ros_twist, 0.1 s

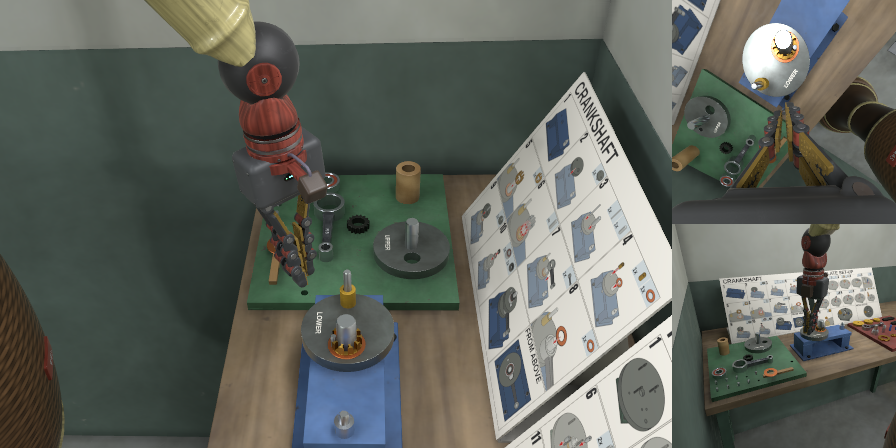R 547 -77 139, 7 -4 -100, -96 -28 -5, 5. Camera 417 -713 743, 21 74 -64, 95 -31 -4

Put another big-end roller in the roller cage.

twist: {linear: {x: -0.012, y: -0.204, z: 0.008}, angular: {x: -0.04, y: -0.06, z: 0.14}}
gripper: {position: 0.000}
